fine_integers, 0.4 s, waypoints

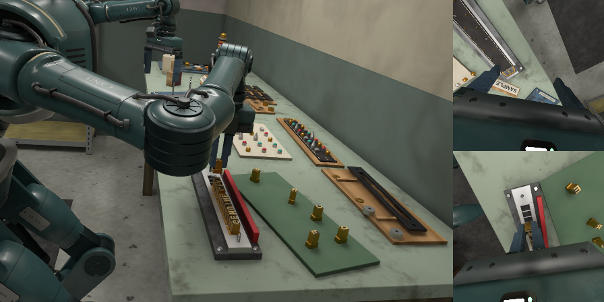R 422 -142 876, -1 0 -100, 100 1 -1, 13. L 329 399 934, -1 0 -100, -70 71 0, 110. Base. Camera 237 -886 1201, 24 90 -36, 97 -20 14
42203,-14164,87616,-22092,-22277,49,1328,32868,39936,93382,11859,-29007,-5,11000,0,0,0

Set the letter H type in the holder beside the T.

42182,-14151,87377,-22094,-22227,59,829,32871,39930,93385,11859,-29011,-9,11000,-20,-5,1
